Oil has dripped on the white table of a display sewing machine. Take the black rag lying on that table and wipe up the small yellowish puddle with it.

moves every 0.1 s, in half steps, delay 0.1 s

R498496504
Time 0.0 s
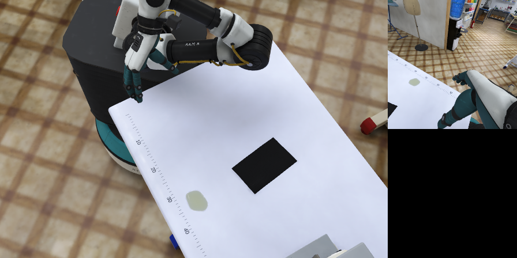C564 R468738396533591473421510439096t515488623i521606624m504606625r487607622l472604602e531742426

Rm500498500
Ri498500500m500481499r500489501l500498501
R498498502i496500500m500456485r500458494l502476507
Ri495500500m502446462r502437467l506446496
Rm502460457r503451448l507440468
Ri498500500m502484470l505463455
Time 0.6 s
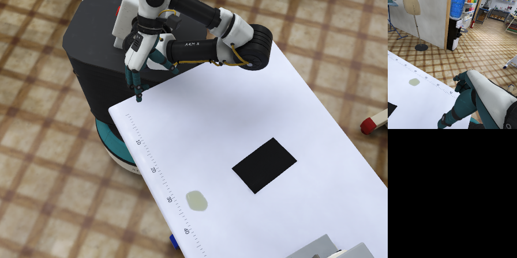C564 R468738396533591473421510439080t515488623i517606624m504560608r488561612l474575609e531742426

Rl501490466
Rm500499494l500500486
Rt500501500i500499500m500499496r500500495l500501494
R498494504502504504500t500512501i500489501m500500497
R496488502509512511500t500515501i500487501
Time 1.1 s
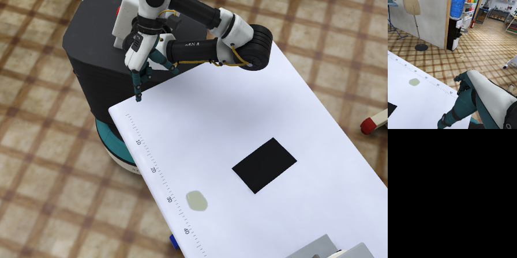C564 R468738396533591473421510439071t515488623i515605624m506543576r490540569l479538562e531742426

R494480503518520520500t500514501i500485501
R492476503525528528500t500513500i500486500
R492472505529536533500t500513500i500487500
R495468507532544539500t500513500i500490500m500500499r500501499l500500499
R497464506532550541500t500504500i500497500m500500499r500501500
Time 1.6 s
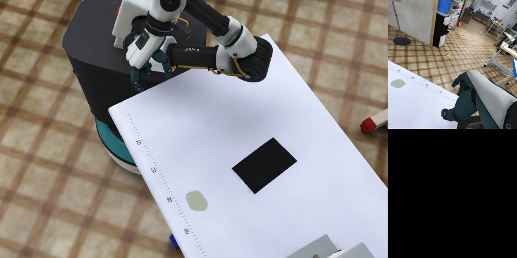C564 R466735396513598483411503455038t515510624i515582625m506544575r490540566l479539560e530747418

R499462508532552541500t500505499i500493499
R503460510532554539500t501517497i501482497m500500497r500500498l501501498
R507460511530554537500t500499500i500502500m500500501r500499500l501500501
R511460513528556538500i499508501l500500501
R517460512528558538500m500500502r500500501
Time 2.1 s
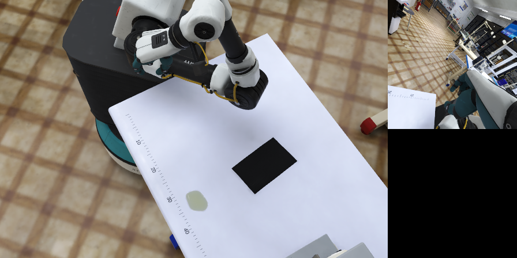C564 R466726399478597511402479493016t516525623i516568624m506544572r490540565l479539558e525757403

R523460512525560536500
R529460511523560536500
R533462511521560536500
R541462508521560536500
R547462504519562534500
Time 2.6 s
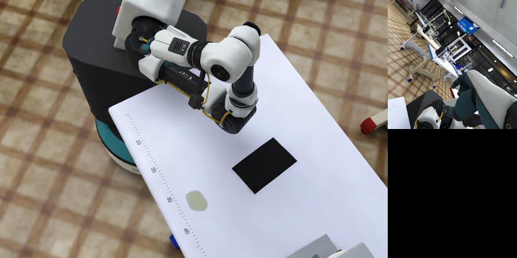C564 R471717402464582544420448530030t515516624i515578625m506544574r490540566l478539560e516765389

R552464501517564535500
R556468497515564533500
R563472490515564533500
R567476482515564531500
R570480475515566533500
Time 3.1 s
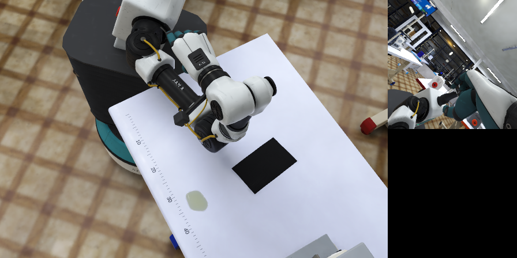C564 R485709402473565571461425553031t515515624i515578625m506544574r490540566l478539560e505770378

R571486467513566531500
R572490459511568531500
R572496451509566529500
R571502441507568529500
R568508431507568529500
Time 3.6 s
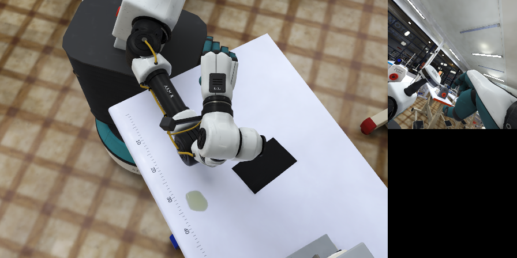C564 R501706395498553585507416553031t515515624i515578625m506544574r490540566l478539560e490772369

R563514422505568530500
R552518417505564528500
R542520418502560524500
R529518427500552520500
R520516440500542516500
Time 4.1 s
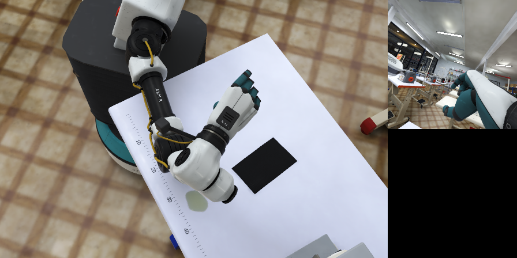C564 R519711375532553579554422531031t515515624i515578625m506544574r490540566l478539560e476771364

R510510461499526510500
R504504482
R500498498498504500500
hold
hold
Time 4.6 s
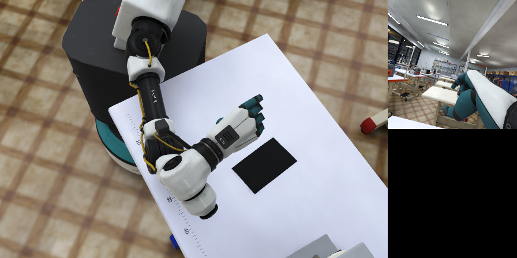C564 R522714365543556571565427519031t515515624i515578625m506544574r490540566l478539560e471770362

hold
hold
R499494506
R497492508
hold
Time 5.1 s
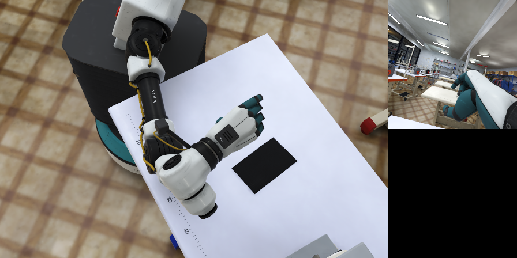C564 R522713365543556570565427519031t515515624i515578625m506544574r490540566l478539560e471770362

hold
R498496504
hold
hold
hold
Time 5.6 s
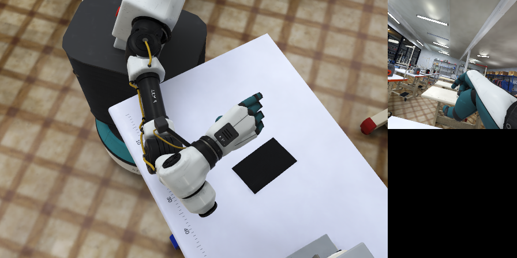C564 R522713366543556570565427519031t515515624i515578625m506544574r490540566l478539560e471770362

R500498502
Re492500501
hold
R496498504500500500500e476496500
R498500504e472496501
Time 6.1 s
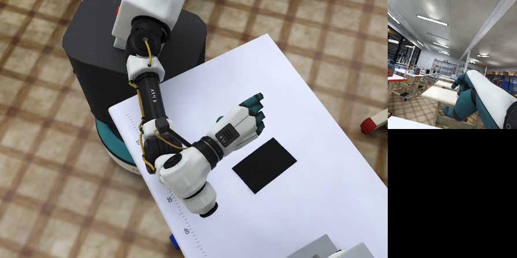C564 R522713365543556571565426519031t515515624i515578625m506544574r490540566l478539560e470770362

Re466490501
Re468490501
Re464488501
Re460484504
Re456480504
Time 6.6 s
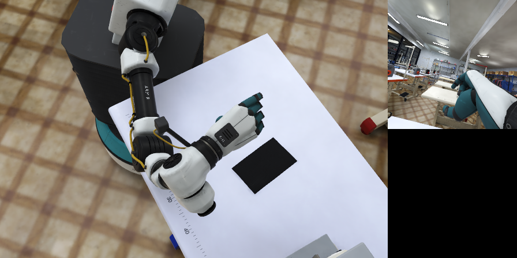C564 R522713366543556571565426519031t515515624i515578625m506544574r490540566l478539560e462768362

Re452476504
Re450472505
Re448466507
Re450464507
Re452462506
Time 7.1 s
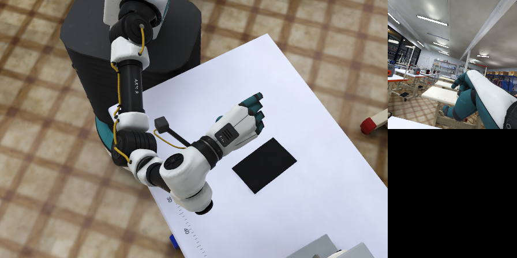C564 R522713366543556571565426519031t515515624i515578625m506544574r490540566l478539560e451761363

Re457462508
Re461462508
Re467462507
Re471464507
Re475466508
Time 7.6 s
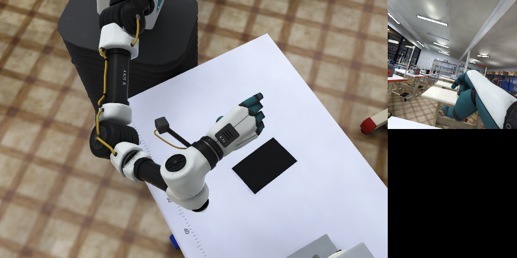C564 R522713366543556571565426519031t515515624i515578625m506544574r490540566l478539560e440752365

Re477466508
Re481468508
Re485470507
Re487472509
Re489472509
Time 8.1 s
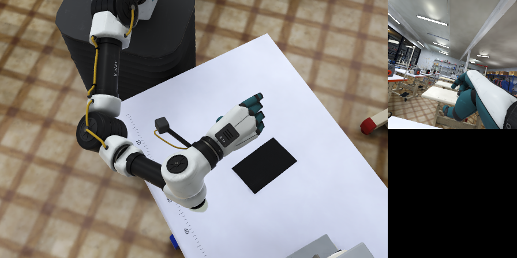C564 R522713366543556571565426519031t515515624i515578625m506544574r490540566l478539560e434744367

Re491474509
Re493476511
Re495476511
Re495470515
R498496504e497476512
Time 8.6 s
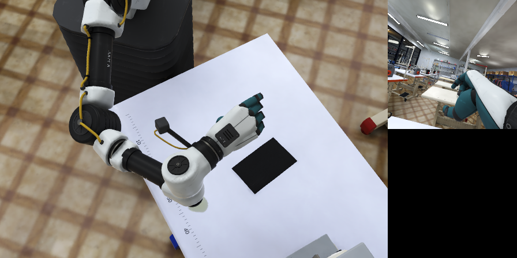C564 R522713365543556571565426519031t515515624i515578625m506544574r490540566l478539560e432738369

Re499476512
Re501478512
Re501476512
Re501476512
Re503478512
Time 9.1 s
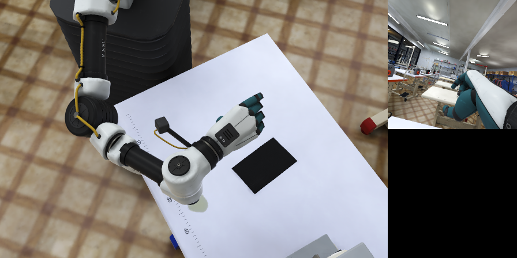C564 R522713366543556571565427519031t515515624i515578625m506544574r490540566l478539560e431732371

Re503482510
R498496504e503484508
Re503486506
Re503488508
R498494502e505490506
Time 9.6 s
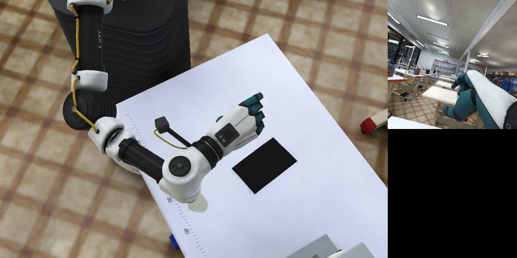C564 R522713366543556571565427519031t515515624i515578625m506544574r490540566l478539560e431727373

Re504490504
hold
hold
hold
hold
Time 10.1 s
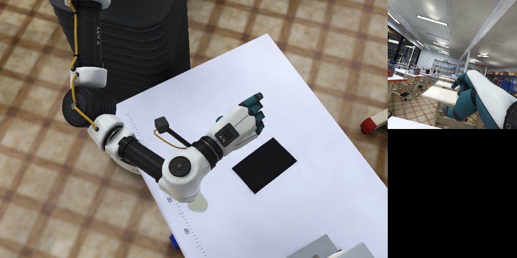C564 R522713366543556571565427519031t515515624i515578625m506544574r490540566l478539560e431725374

hold
hold
R502496504
R507498505500504500500
R515504507502506498500
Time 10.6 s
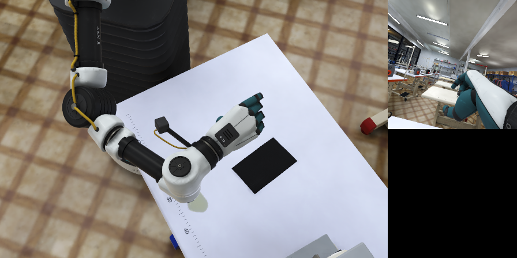C564 R522713366543556571565427519031t515515624i515578625m506544574r490540566l478539560e431726374

R521506508504510498500
R529512509506514497500
R535514509506518497500
R539518508508522497500
R543522508508524497500
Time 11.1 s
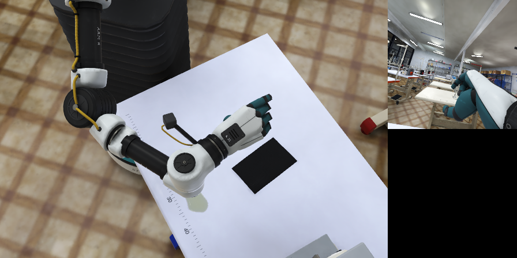C564 R528716367550554568566425511031t515515624i515578625m506544574r490540566l478539560e431729376

R545526510510528499500
R545528508510530499500
R543532506512534499500
R541536504512536499500
R536540503514538501500
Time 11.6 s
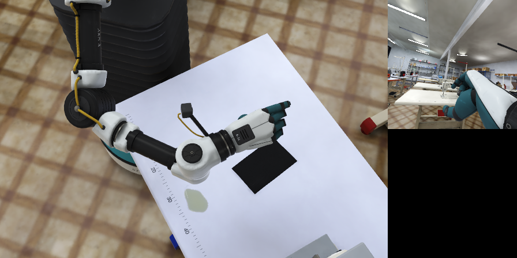C564 R539723367565548559565424490031t515515624i515578625m506544574r490540566l478539560e429735380

R530542499514540503500
R524544498516540504500
R516548497517542506500
R510550495517542508500
R501552494515542511500
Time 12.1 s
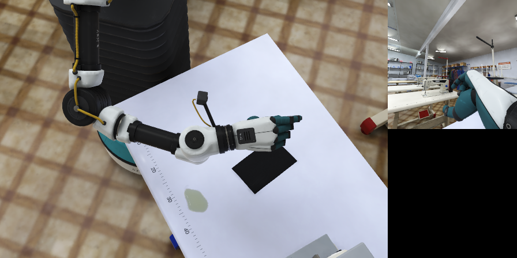C564 R546732366579543544560428464031t515515624i515578625m506544574r490540566l478539560e424743386

R493554493515542513500
R485556493515540513500
R479554494515538513500
R475552494515536515500
R472548497513534515500
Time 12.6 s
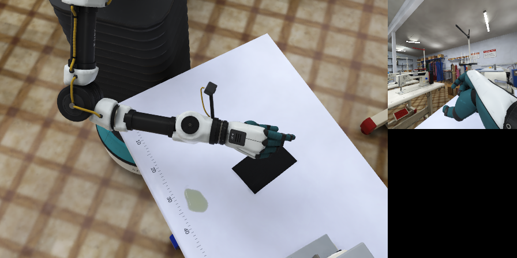C564 R545746363586547522549440437031t515515624i515578625m506544574r490540566l478539560e417750393

R470546499511530515500
R470540501511526513500
R470536501511522513500
R474530502509520511500
R478524502507516509500
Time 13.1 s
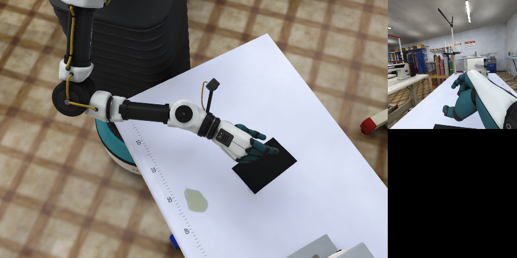C564 R537759362583556505536454419031t515515624i515578625m506544574r490540566l478539560e412753399

R484516503505512508500
R490508503
R496502502
hold
hold
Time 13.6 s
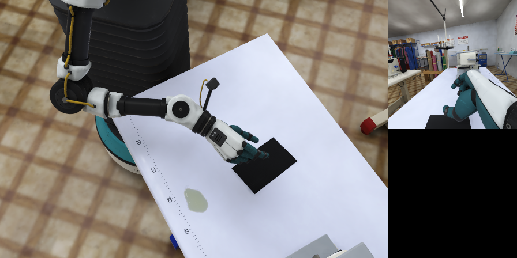C564 R533763362580560500531459415031t515515624i515578625m506544574r490540566l478539560e410754402

hold
hold
R502498502
R504498500
R504498500500502500500
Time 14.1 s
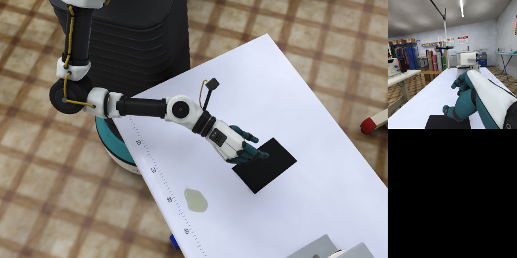C564 R533763362580560501531458415031t515515624i515578625m506544574r490540566l478539560e410754401

hold
hold
hold
R502504504504508504500
R504512504509518507500
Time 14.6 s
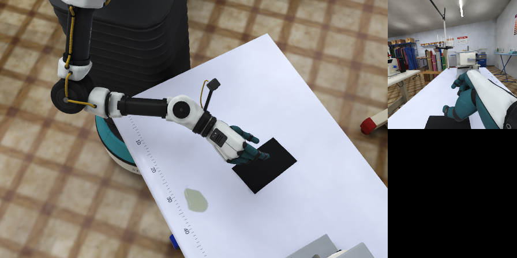C564 R533763361580560500531459414031t515515624i515578625m506544574r490540566l478539560e411755402

R508522503513530511500
R508530503517538512500
R511538505522548516500
R513544505526554518500
R515546505526558520500
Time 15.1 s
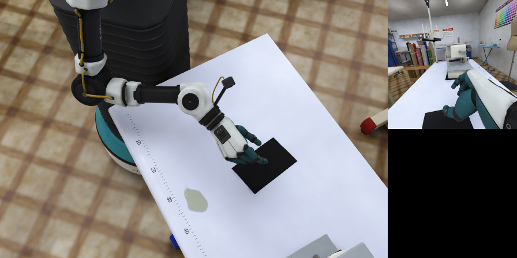C564 R534769361574567488511471405031t515515624i515578625m506544574r490540566l478539560e423766416

R514548503526558520500
R512548503528558519500
R512548501528558519500
R512544501526556520500
R512540501524552518500
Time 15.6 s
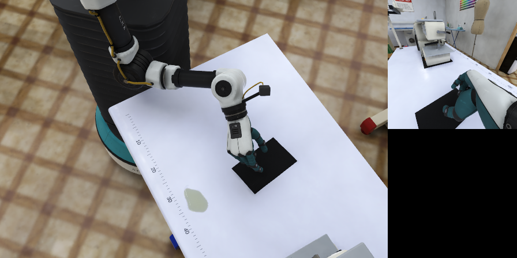C564 R536781361556579476473489404031t515515624i515578625m506544574r490540566l478539560e450770431

R510532501520544516500
R506526501517534512500
R504518502511524509500
R500510502509518505500
R500504502
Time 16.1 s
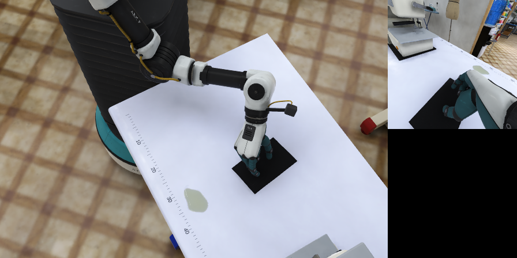C564 R538790361535590473441499419031t515515624i515578625m506544574r490540566l478539560e468764431

hold
R498498502
hold
hold
hold
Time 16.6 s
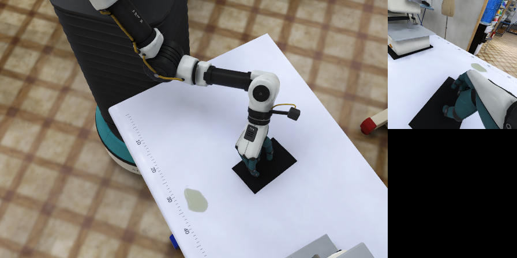C564 R538792361532591474436500423031t515515624i515578625m506544574r490540566l478539560e470763431

hold
R496496502
hold
hold
hold
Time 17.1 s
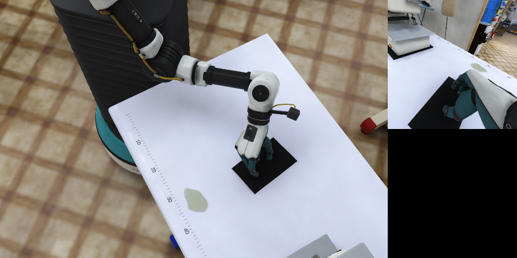C564 R538792361532591474436500423031t515515624i515578625m506544574r490540566l478539560e469763431

R498498500
R498502500
R498506502
R500508504
R500508504
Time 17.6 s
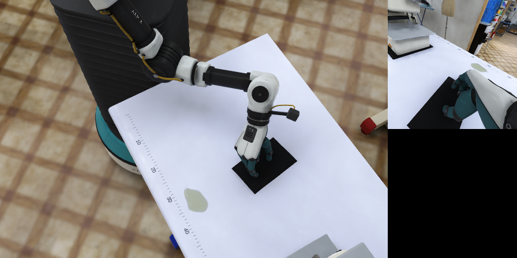C564 R538792361532591474436500423031t515515624i515578625m506544574r490540566l478539560e469763431

R500508502
R498508502
R498510502
R498496502
hold
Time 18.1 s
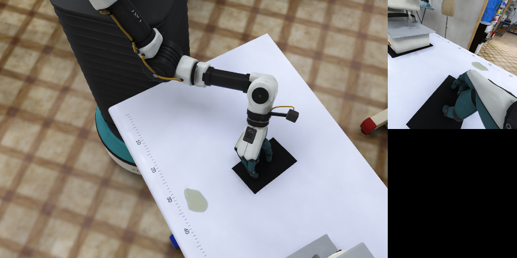C564 R538794361532591473436500423031t515515624i515578625m506544574r490540566l478539560e469763431

hold
hold
hold
hold
hold
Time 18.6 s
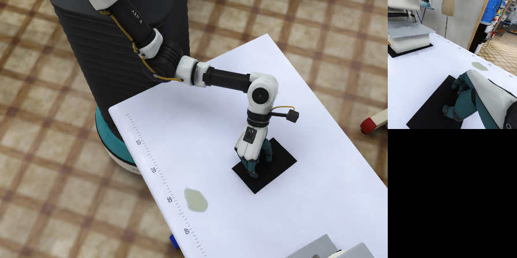C564 R538794361532591474436500423031t515515624i515578625m506544574r490540566l478539560e469763431

R498500502
R498502502
R498504502
Rt499506500i500496500
hold
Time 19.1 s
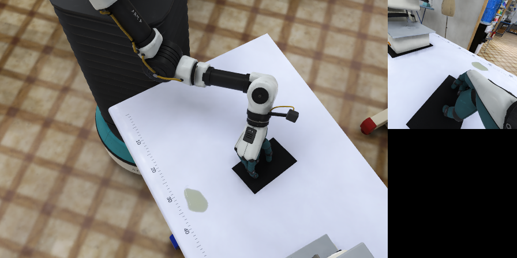C564 R538794361532591473436500423031t515515624i515578625m506544574r490540566l478539560e469763431

Ri500495500
Rt499505500i500495500
R498502502500500502500
Rt499505500i500495500
Rt499505500i500495500
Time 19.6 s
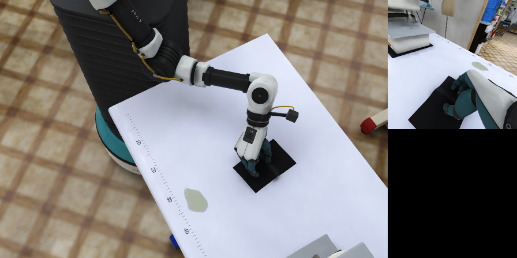C564 R538794361532591473436500423024t516520625i515574625m506544574r490540566l478539560e469763431

Rt499505500i500495500
Rt499506500i500495500
R498502502t499506500i500495500
Rt499507499i500494500
Rt499508499i500494500
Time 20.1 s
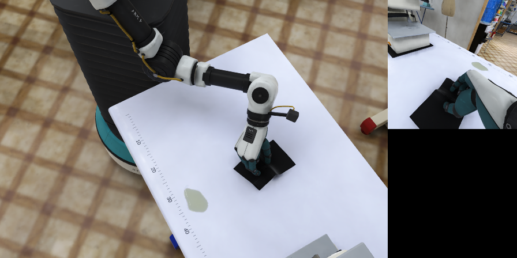C564 R538794361532591474437500423017t516524625i515568626m506544574r490540566l478539560e469763431

Rt499507499i500494499
Ri500493500
Rt499504500i500494500
Rt499504500i500494500
Rt500504500i501492499
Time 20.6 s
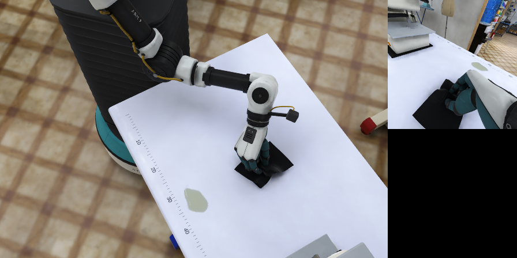C564 R538794361532591473436499423005t516532624i516560626m506544574r490540566l478539560e469763431

Rt499505500
Rt499506500i501493499
Rt499506499i501495499
R498502500t499507499i501495499
Rt499508499i500496499
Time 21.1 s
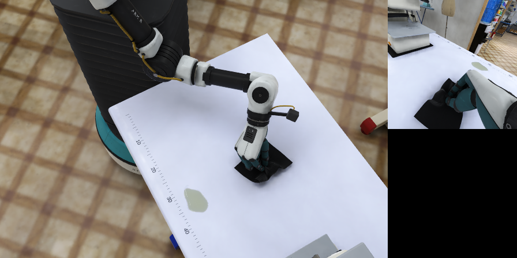C564 R538794361532591474437500423000t516535625i516552626m506544574r490540566l478539560e469763431

hold
Rt500510499i501495499
R498502500t500514495i502489496m500500499
Rt502529487i505474488m500500497r500500497l501500498
Rt504541477i508462476
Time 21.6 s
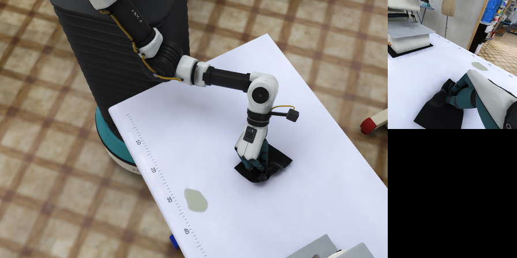C564 R538794361532591474437500423000t516538626i517552626m506544574r490540566l478539560e469763431

Rt505544475i509460474m500500497r500500497l501500497
R498500502m500500497r500500497
Rm500500497r500500497l500500498
R498502502m500500497r500500497l500500498
Rm500500497r500500497l500501498
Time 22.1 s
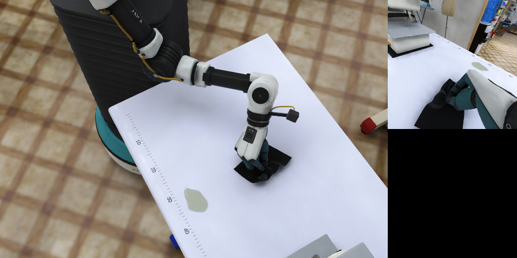C564 R538794361532591474436500423000t516537626i517551625m506544569r490540561l479539556e469763431

Rm500500497l500501498
Rm500500497r500501498l500501498
Rm500500497l500501498
Rm500501498r499501498l500501498
R490502497
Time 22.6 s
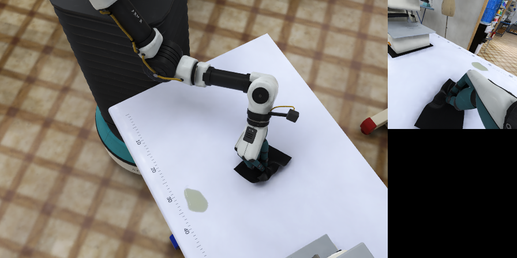C564 R538794361532591474436500423000t516538626i517551625m506544564r491541558l479541553e469763431

R475500490m500501499r499501499l500501499
R454500480r500502499
R437502472
R422500463500498502500
R412500458
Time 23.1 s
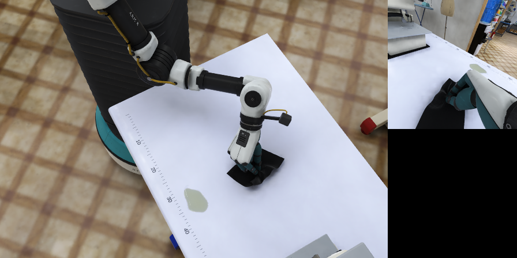C564 R532794357532591474436500423000t516537626i517551625m506545563r490543556l478542551e463765428

R405500455
R403500453500498502500
R403500453
R403500453
R407500454502498502500
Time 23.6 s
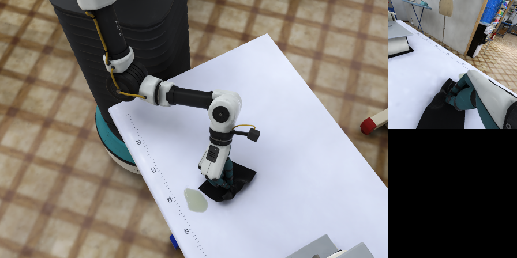C564 R511794347532591474438500422000t516537626i517551625m506545563r490543556l478542551e442766416

R414500458
R426500465
R441498473
R460498482
hold
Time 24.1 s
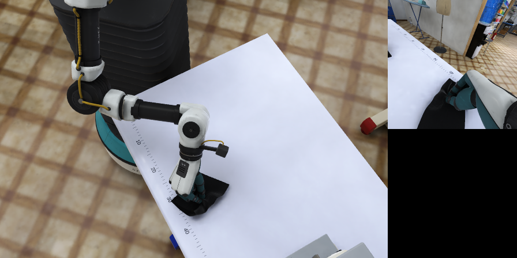C564 R492794337532592476439500421000t516538626i517551625m506545563r490543556l478542551e419757402

Rt504541479i508464478
Rt505542477i509462476
Rt505544475i509461474
R504500496
R516500474
